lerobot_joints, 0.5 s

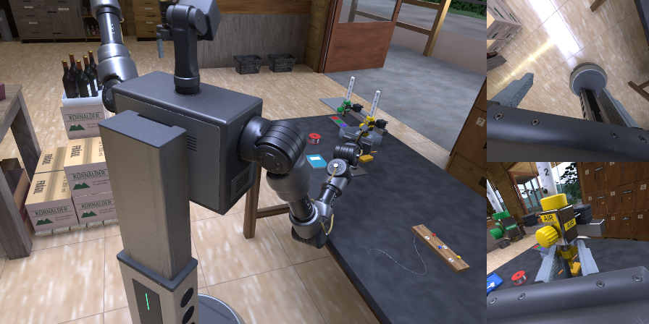R joints 18 13 4 106 -1 -34 12, 692 -378 233, 99 -11 0, -11 -99 0, 31. L joints -25 144 33 95 -80 46 127, 475 419 435, 0 0 -100, 0 -100 0, 110. Torso joints 793. Base. Camera -572 -505 820, 74 39 -54, 50 -86 6
{"right_j1.pos": 17.6, "right_j2.pos": 13.3, "right_j3.pos": 3.8, "right_j4.pos": 105.7, "right_j5.pos": -1.5, "right_j6.pos": -34.4, "right_j7.pos": 12.3, "right_grip.pos": 28, "left_j1.pos": -25.3, "left_j2.pos": 143.7, "left_j3.pos": 33.4, "left_j4.pos": 94.6, "left_j5.pos": -80.0, "left_j6.pos": 46.2, "left_j7.pos": 126.8, "left_grip.pos": 100, "t1.pos": 793.5, "forward.pos": 0.0, "left.pos": 0.0, "turn_left.pos": 0.0}

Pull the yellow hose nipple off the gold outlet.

{"right_j1.pos": 23.8, "right_j2.pos": -3.8, "right_j3.pos": -1.8, "right_j4.pos": 100.6, "right_j5.pos": 38.1, "right_j6.pos": -26.8, "right_j7.pos": -22.7, "right_grip.pos": 1, "left_j1.pos": -25.3, "left_j2.pos": 143.7, "left_j3.pos": 33.4, "left_j4.pos": 94.6, "left_j5.pos": -80.0, "left_j6.pos": 46.2, "left_j7.pos": 126.9, "left_grip.pos": 100, "t1.pos": 793.6, "forward.pos": 0.0, "left.pos": 0.0, "turn_left.pos": 0.0}
